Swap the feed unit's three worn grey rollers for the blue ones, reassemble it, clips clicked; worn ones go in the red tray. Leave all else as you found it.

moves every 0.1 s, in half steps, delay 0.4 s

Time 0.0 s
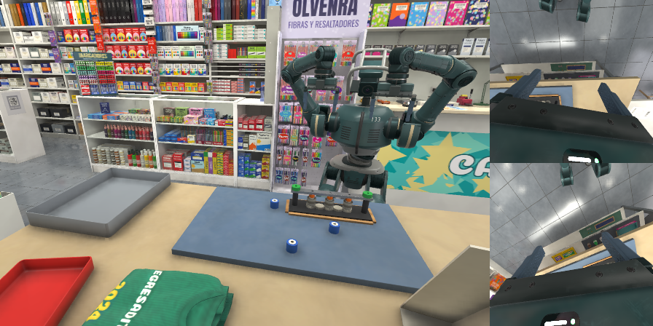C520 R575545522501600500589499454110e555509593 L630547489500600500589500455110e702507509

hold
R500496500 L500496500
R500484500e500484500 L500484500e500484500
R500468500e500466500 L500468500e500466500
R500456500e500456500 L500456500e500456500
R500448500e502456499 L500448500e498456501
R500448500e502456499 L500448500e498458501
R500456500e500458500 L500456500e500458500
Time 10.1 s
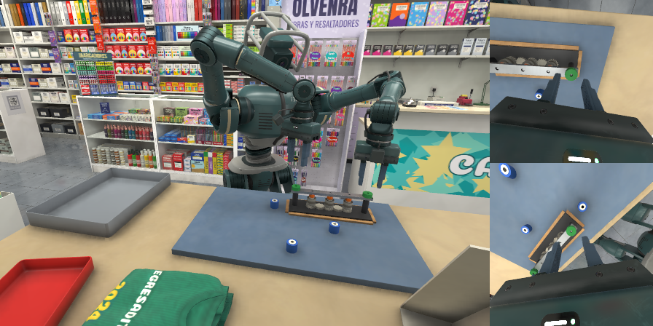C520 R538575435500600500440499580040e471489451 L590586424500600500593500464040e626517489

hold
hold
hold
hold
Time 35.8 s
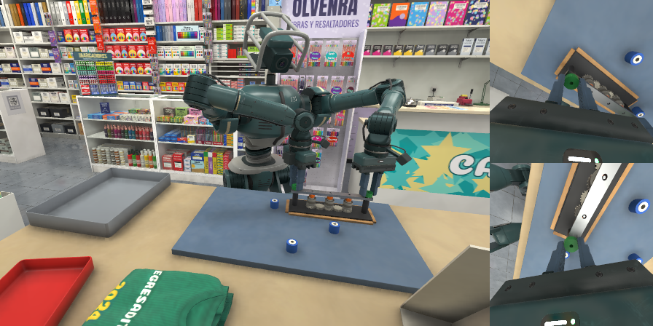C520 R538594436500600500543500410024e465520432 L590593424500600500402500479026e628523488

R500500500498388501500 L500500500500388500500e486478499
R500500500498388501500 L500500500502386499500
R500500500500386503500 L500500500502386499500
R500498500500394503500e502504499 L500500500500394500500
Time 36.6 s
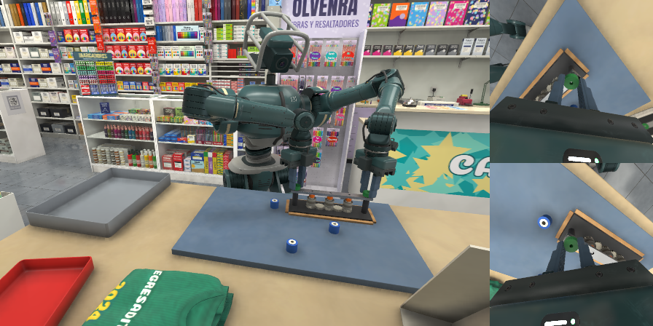C520 R538594436501600500578499562024e464527430 L590593424500600500543500410026e623515488

R500500500498500501511 L502500499500500500510
hold
hold
hold
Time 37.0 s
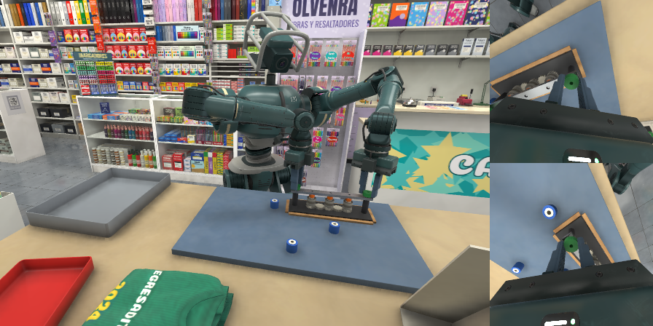C520 R538594436501600500557499582024e464527430 L590593424500600500568500426026e622513488

R500500500500506500500 L498500501500508500500
R500500500500544500500 L498500501500544500500
R500500500500584500500 L500500500500584500500
R500500500502600499500 L500500500500602500500
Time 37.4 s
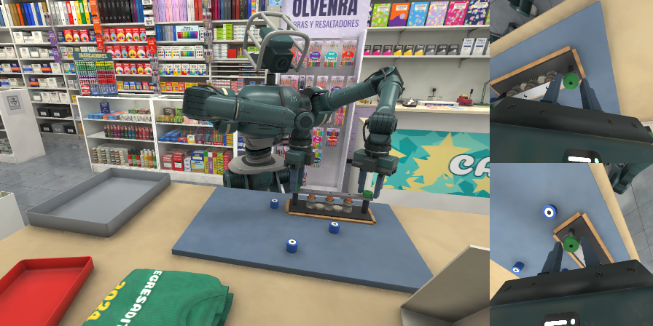C520 R538594436500600500557500582035e464527430 L590593424500600500568500426036e622513488

R500498500502604499500e501482504 L500500500500604500500
R500498500500606500500 L500500500500604500500
R500500500500604500500 L501500502500604500500
R500502500499604498500 L500500500500606500500
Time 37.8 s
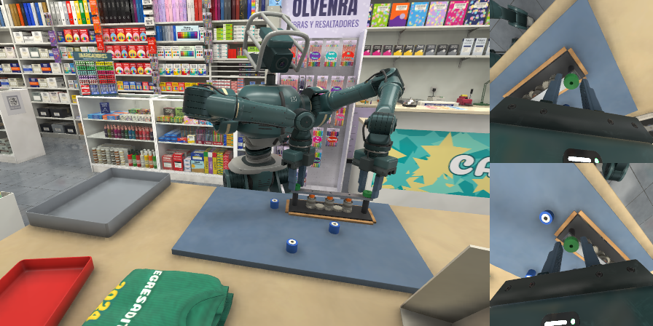C520 R538594436500600500580500560035e464526430 L590593424500600500541500409036e624515488

R500500500499606498500 L500502500500606500500e504510499
R500500500500606500500 L500500500500604500500
R500500500500604500500e505480506 L500500500500604500500
R500500500499604498500 L500500500500604500500
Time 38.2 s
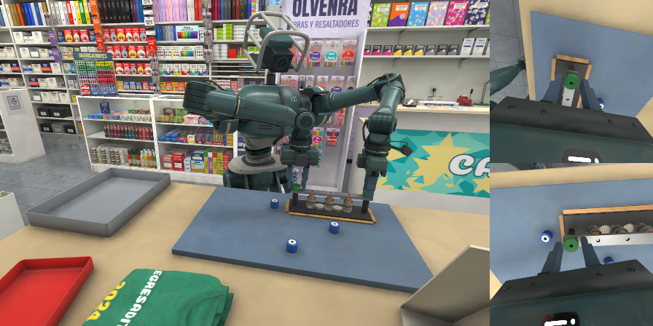C520 R538594436500600500599500486035e465523430 L590593424500600500465500406036e626519488

R500498500499604498500 L500500500500606500500
R500500500502604499500 L499500498500606500500
R500500500500606500500e505480506 L500502500500604500500
R500500500500606500500 L500500500500604500500
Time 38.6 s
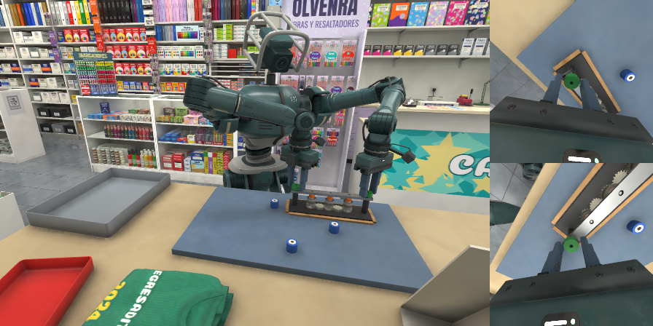C520 R538594436500600500560500420035e465520431 L590593424500600500409500459036e627522488

R501500502499604498500 L500500500500604500500
R500500500499604498500e506478508 L500500500500604500500e500508500
R500500500500604500500 L500500500501606502500
R500500500500604500500 L500500500501606502500
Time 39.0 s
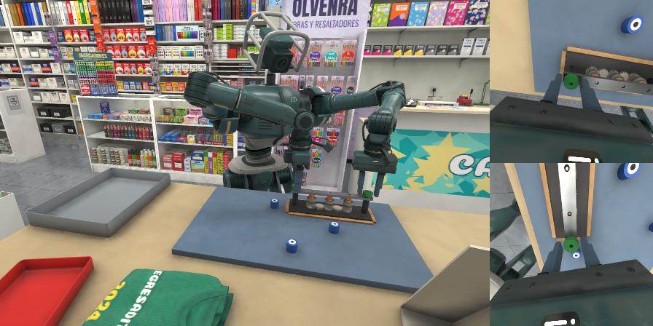C520 R538594436500600500486500401035e466517433 L590593424500600500406500535036e629525488

R500500500500598500500 L500500500500596500500
R500500500500562500500e506482508 L500500500500560500500
R500500500500522500500 L500500500500522500500
hold
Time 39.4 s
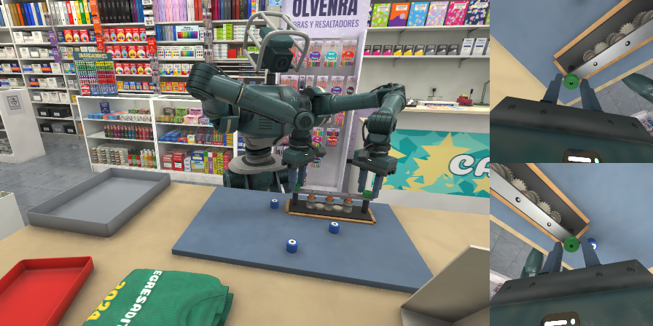C520 R538594436500600500420500440035e468512434 L590593424500600500459500591036e629528488

hold
R499500498500500500465 L498500501500500500464
hold
R500500500
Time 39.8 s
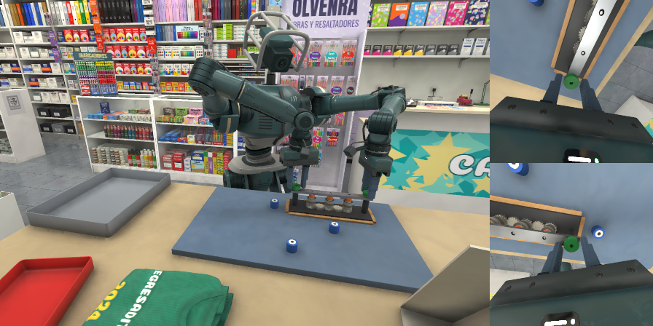C520 R538594436500600500402500483035e469509436 L590593424500600500505500600036e630529488

hold
R500500500500492500500 L500500500500492500500
R500500500500456500500 L500500500500456500500
R500500500500418500500 L500500500500418500500e494484500
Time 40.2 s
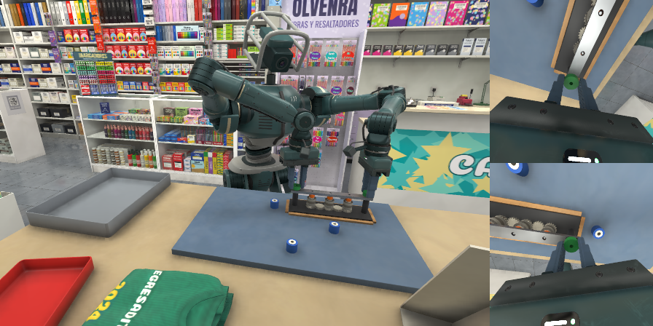C520 R538594436500600500402500483025e469509436 L590593424500600500505500600026e630529488

R500500500500398500500 L500500500500398500500
R500500500500396500500 L500500500500396500500
R500500500500396500500 L500500500500396500500
R500500500500394500500e495516494 L500500500500396500500
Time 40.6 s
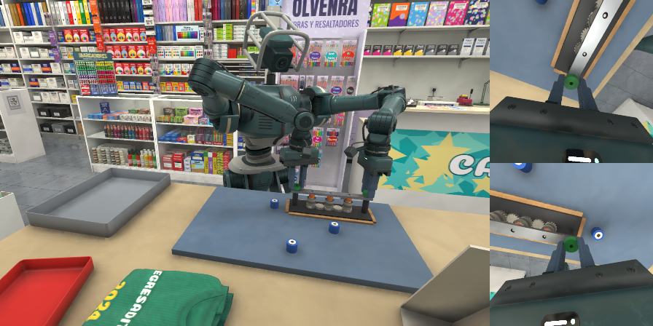C520 R538594436500600500405500469024e468510435 L590593424500600500491500600026e630529488

R500500500501394502500 L500500500500394500500
R500500500501396502500 L500500500500394500500
R500500500500396500500 L500500500500394500500
R500500500498394501500e497512497 L500500500500396500500e492482499
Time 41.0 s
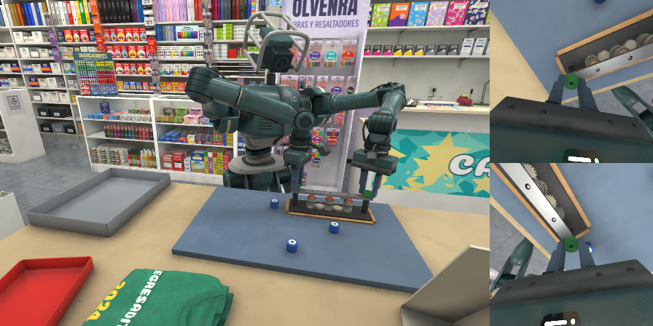C520 R538594436500600500453500412024e466515433 L590593424500600500425500566026e629526488

R500500500500394503500 L500500500502396499500
R500500500498396501500 L500500500502396499500
R500500500500396500500 L500500500500394500500
R502500499501396502500e499512496 L500500500499394498500
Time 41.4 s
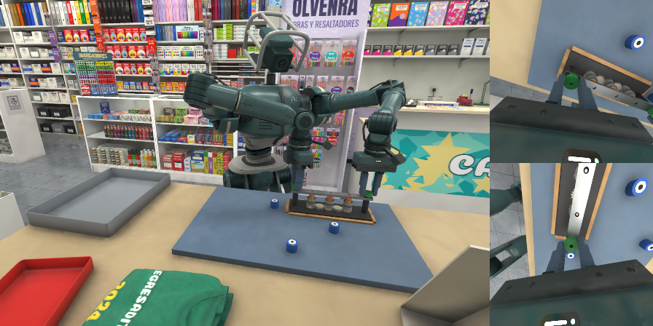C520 R538594436500600500519500402024e465519432 L590593424500600500400500502026e628524488

R502500499498394501500 L500500500502394499500
R502500499498394501500 L500500500500396500500
R502500499501396502500e500510497 L500500500500396500500
R502500499501396502500 L500500500500396500500
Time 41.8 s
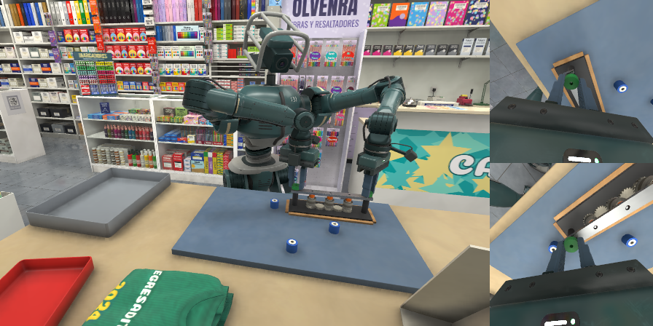C520 R538594436500600500588500453024e464523431 L590593424499600500434499424026e627521488

R500500500498394501500 L500500500500394500500
R500500500500402500500 L500500500500402500500
R502500499500440500500e500502500 L502500499500438500500
R502500499500478500500 Le492490499
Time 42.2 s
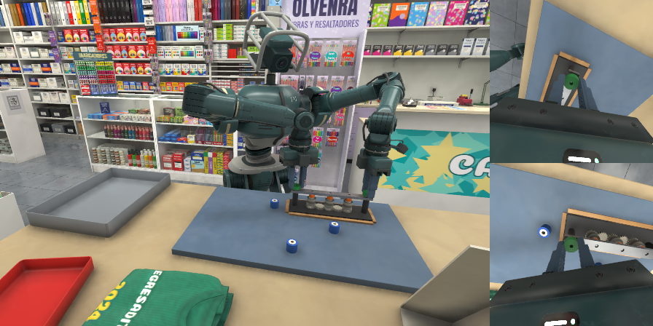C520 R538594436500600500596500529024e464525430 L590593424500600500507500400026e625517488

hold
L500500500
L500498500500500500500
R500496500 L500496500
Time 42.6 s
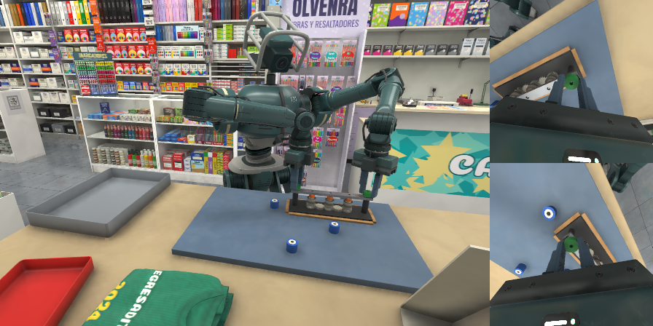C520 R538594436500600500559500581024e464527430 L590593424500600500566500425026e623514488

R500492500 L500492500
hold
R500498500
hold
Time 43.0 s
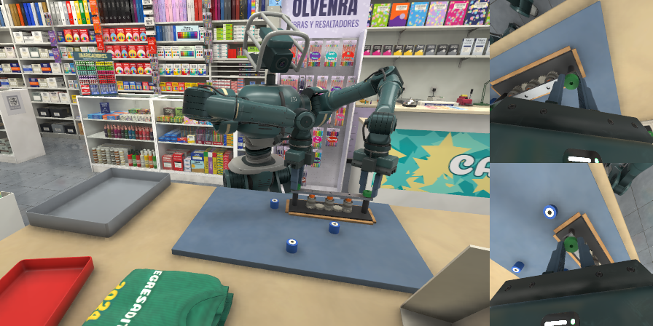C520 R538594436500600500557500582024e464527430 L590593424500600500567500426026e622513488

hold
R500488500 L500488500
R500476503 L503476500
R493470511 L516470497
R482476525 L533474493
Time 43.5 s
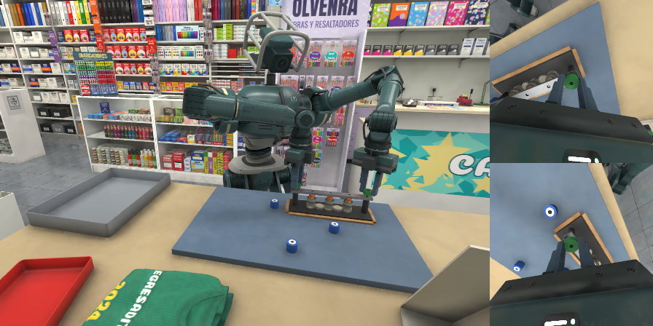C520 R538593436500600500557500582024e464527430 L590592424500600500567500426026e622513488

R469486550 L555488488
R457496567 L569506486
R457508567e472490508 L553534489
R464520554 L529556494
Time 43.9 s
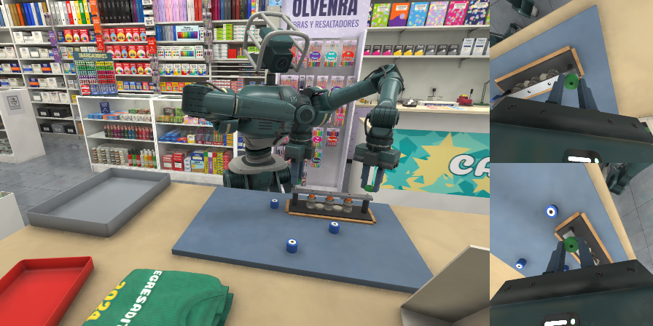C520 R538588437500600500557500582024e463525430 L591588424500600500567500426026e623511489

R479542531 L510572497
R493564514 L503578500
R498574504 L500572500
R498572501 L500558500
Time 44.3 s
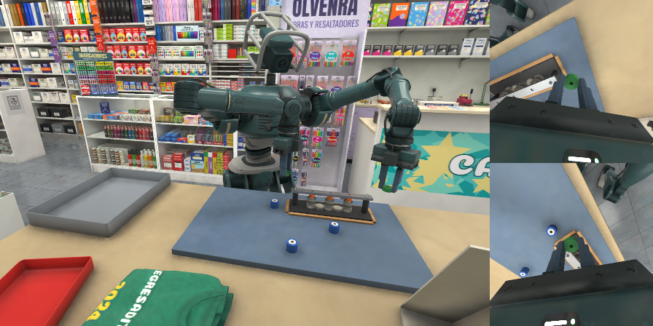C520 R530587449500600500557500582024e457523432 L603589421500600500567500426026e626515490

R500562500 L500540500
R502548499 L500526500
R502534499 L500514500
R500524500
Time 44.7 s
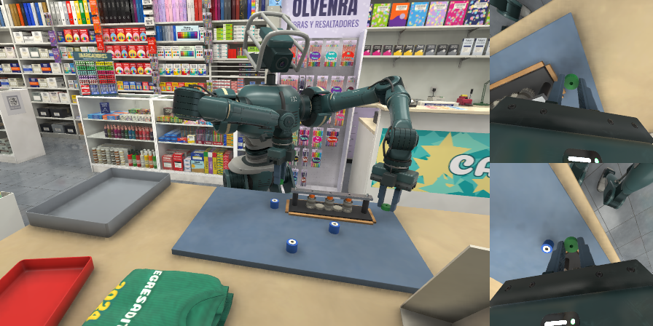C520 R527597453500600500557500582024e457528430 L604603421500600500567500426026e627522487

R500514500e502500499
R500504500
hold
hold
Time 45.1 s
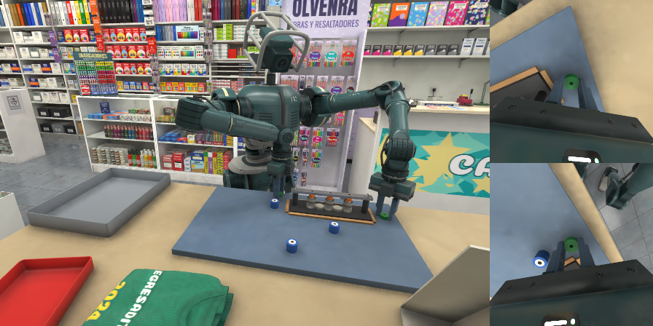C520 R527611453500600500557500582024e459535429 L604611421500600500567500426026e627525486

R500502500500500500518 L500502500500500500510
L500502500500500500508
hold
hold
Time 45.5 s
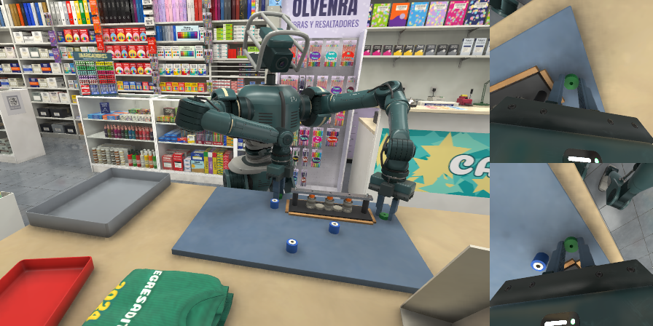C520 R527612454500600500557500582024e459534429 L604611421500600500567500426026e627525486

hold
hold
R500496500 L500488500
R500486500 L500470500
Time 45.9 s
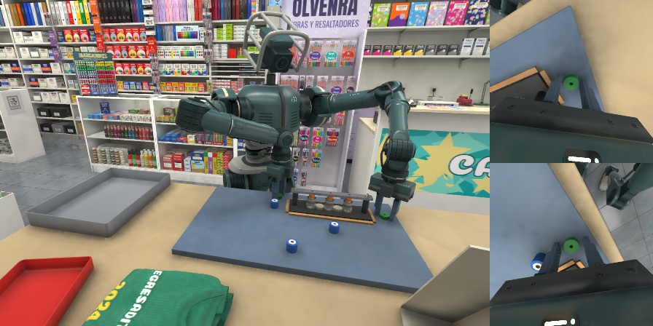C520 R527612454500600500557500582042e459535429 L604612421500600500567500426034e627526486

R500478500 L500448500
R500476500 L500428500
R497474500500510500500 L493418501500504500500
R493470501500528500500 L483422504500510500500
R487462503500550500500 L464440507500524500500
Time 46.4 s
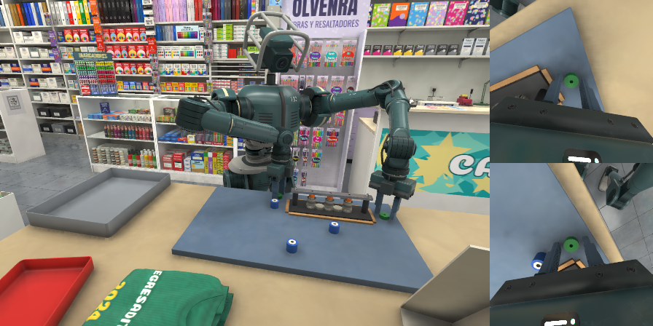C520 R527611454500600500557500582042e459534429 L604609421500600500567500426034e627524487

R481450503501570502500 L439462512500540500500
R483450499508586504500e473470512 L419482516502552499500
R490462495518596506500e478478511 L408494518502558499500
R499476490527600504500 L405500517501562502500
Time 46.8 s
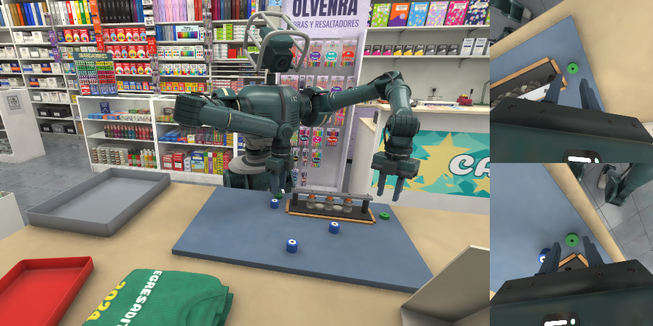C520 R526605454500600500565500576042e457531430 L603592421500600499565499424034e627516490

R505484488531600500500 L406502519501562502500
R511490485535600494500 L413500518500556500500
R517492483534598487500e448522515 L426500515500548500500
R520494478531598481500e436520523 L447500511500536500500
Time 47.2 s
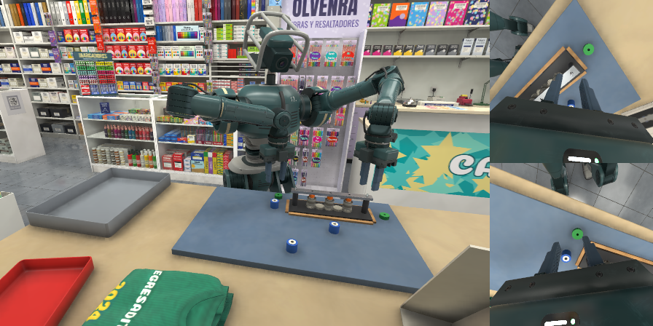C520 R523595453499600507597499525042e452526432 L587587424501600500533499406034e623513488

R524494472528598474500e429522531 L467500507500522500500
R522494471524598469500e424524538 L481500503501512502500
R523492468518598466500e425520542 L491500502
R521492466511590467500
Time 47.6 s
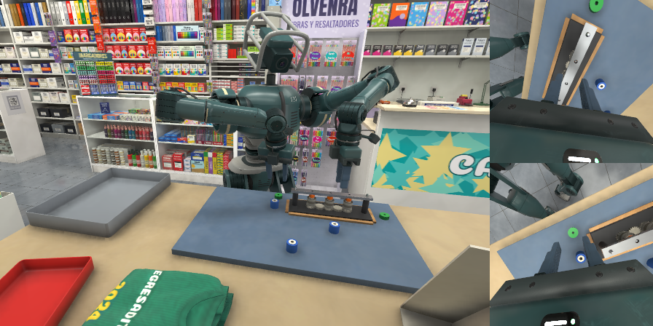C520 R526592450516595527588499452042e442530434 L568587428500600500492500400034e616513484

R515494469504578471500
R512494474501564476500e471520519
R509494482500544482500e485526510
R504496486498528488500
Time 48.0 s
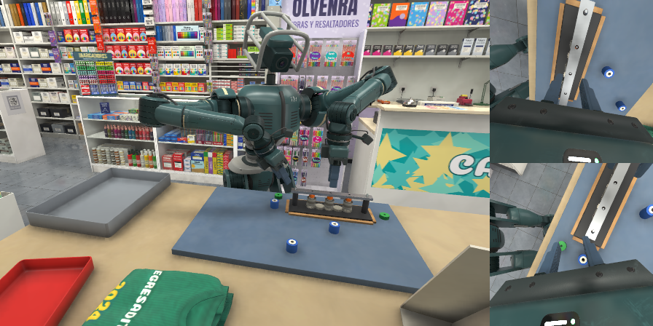C520 R530591444549585521540500408042e427534442 L563587429500600500480500402034e614513482

R501498492498514494500
hold
hold
hold
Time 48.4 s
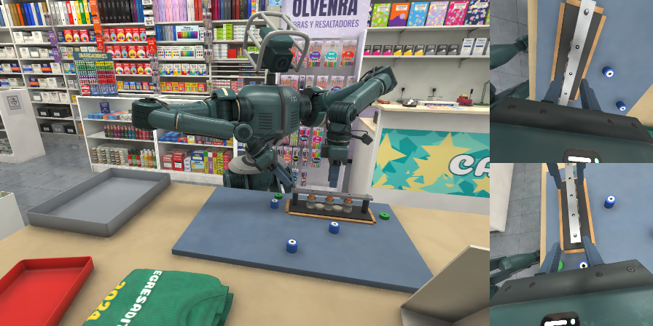C520 R533590438569571489485500401042e420538446 L563587429500600500480500402034e614513482

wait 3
R507512499500500497500 L500512500
R515524496499500496500 L501524502
R520534493499500493500 L501536502
R525538492499500493500 L501538502e498510494
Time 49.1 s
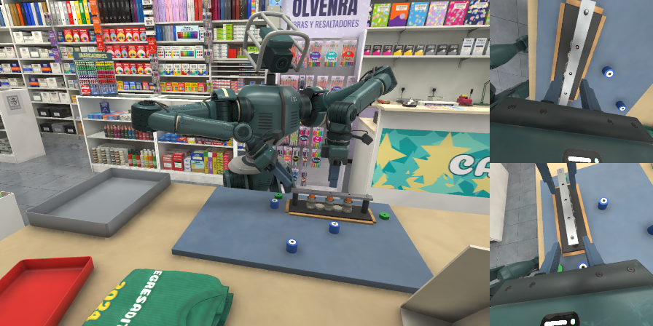C520 R533590437570569484479500402042e420539447 L563587429500600500481500402034e614513482

R526542494498500491500 L501532502
R526540494498500491500 L500522500
R520532493499500493500 L500512500
R515524496499500496500
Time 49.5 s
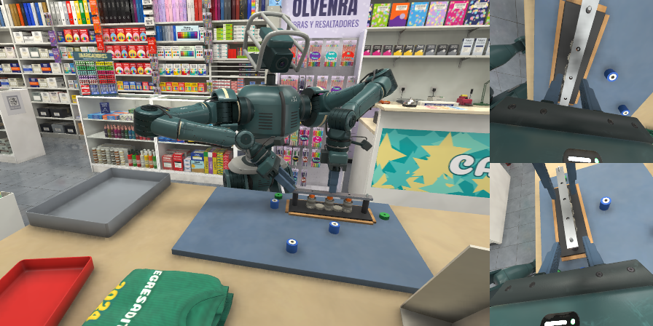C520 R537595436573566484479500402042e422542445 L563593429500600500481500402034e614515481

R506512498
hold
R500500500
hold
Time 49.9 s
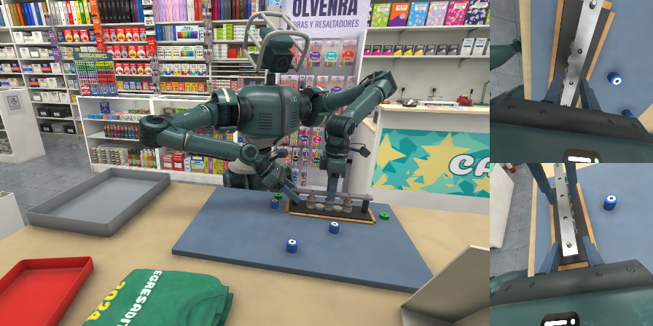C520 R541603435576563484479500402042e426550442 L563597430500600500481500402034e613517480

L500500500500500500466
hold
hold
hold
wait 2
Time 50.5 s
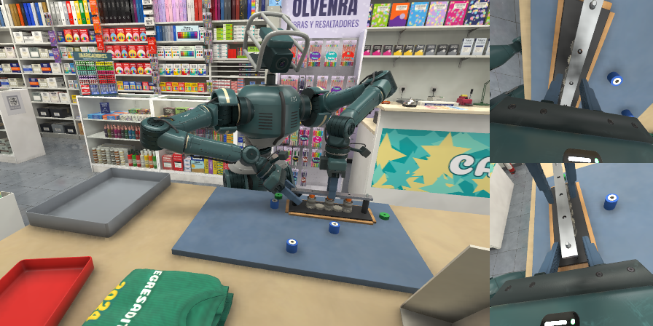C520 R542604434577562483479500402042e427551441 L563597430500600500481500402030e614517480

L500490500
L500480500
L499470498
L498466501
L502464512
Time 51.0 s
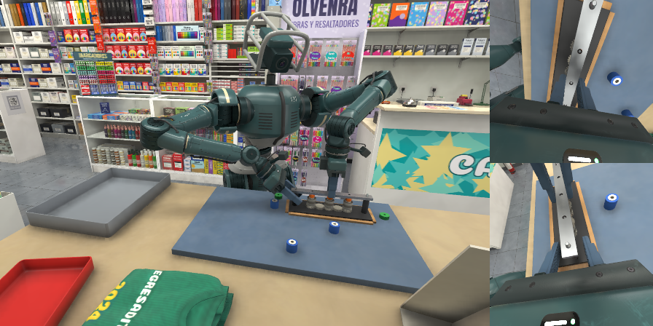C520 R542604434577562483479500402042e427551441 L563597430500600500481500402022e614517480

L506468526
L511480553
L515494576
L513510578
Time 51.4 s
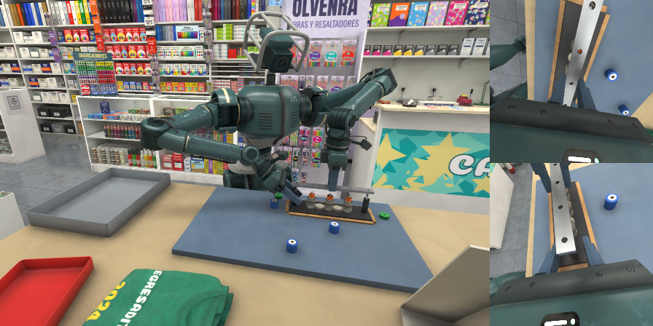C520 R542604434577562483479500402042e427551441 L563590430500600500481500402022e614514482

L512524563
L508546538
L504564515
L501572504
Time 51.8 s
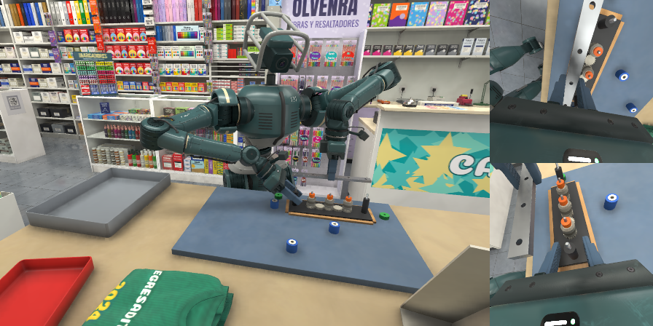C520 R542604434577562483479500402042e427551441 L566587442500600499480499402022e620509488

L498570501
L500556500
L500542500
L500530500e491508489
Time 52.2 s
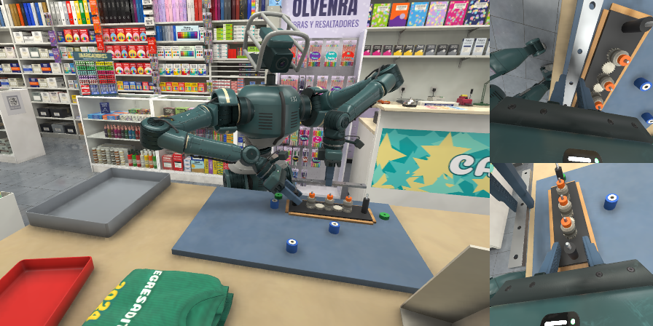C520 R542604434577562483479500402042e427551441 L567598449500600500481500402022e624511490

L500522500
hold
L500502500
hold
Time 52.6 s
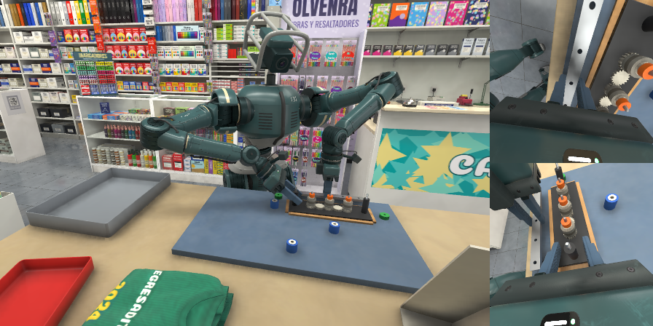C520 R542604434577562483479500402042e427551441 L567610449500600500480500402022e623517486

hold
R500500500500500500460 L500500500500500500510
R500500500500500500460
R500500500500500500462
hold
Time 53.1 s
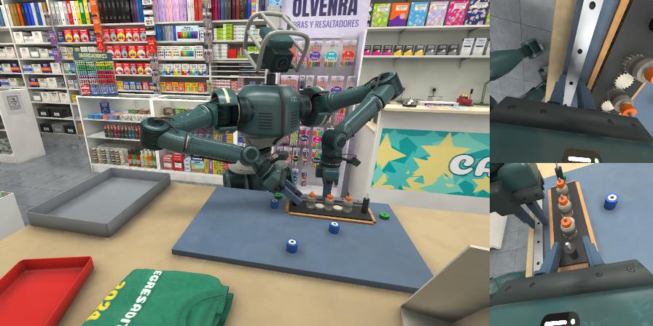C520 R542604434577562483479500402042e427551441 L567612449500600500481500402022e622518485

hold
hold
R499502498 L500490500
R499506498501500504500 L500472500
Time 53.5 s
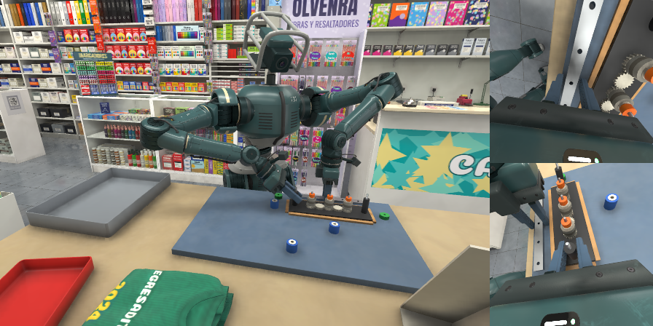C520 R542604435577562483479500402018e427551441 L567612449500600500481500402032e622518485

R499508498501500507500 L500446500
L500424500
L502420496500506500500
R499508498 L502430490500518500500
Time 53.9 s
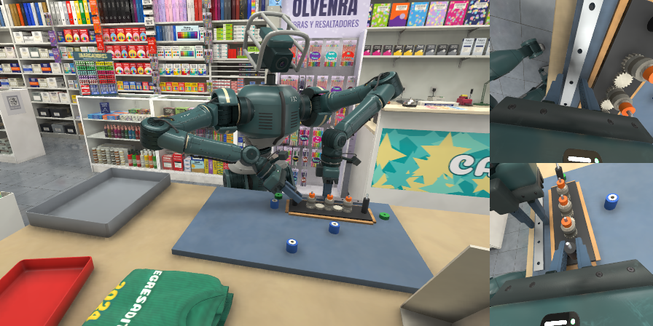C520 R542604435577562483479500402018e427551441 L567610449500600500481500402032e622518485

L509448477500542500500
L516468463500574500500
L521484451500594500500
L523494447502604499500
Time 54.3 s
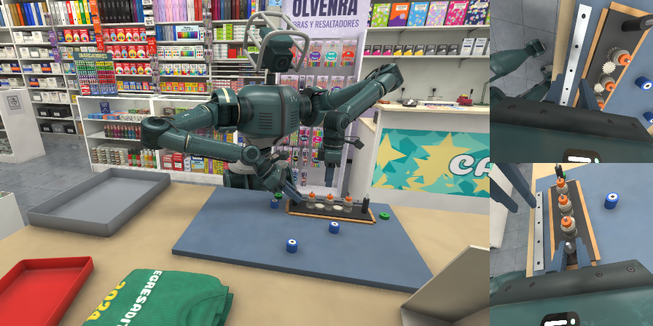C520 R542604435576563484479500402018e427551441 L567595449500600500477500403032e623511490

L523500447502606499500
L521502448500608500500e496528483
L520504452500598500500e497524487
L518506459500584500500e494522487
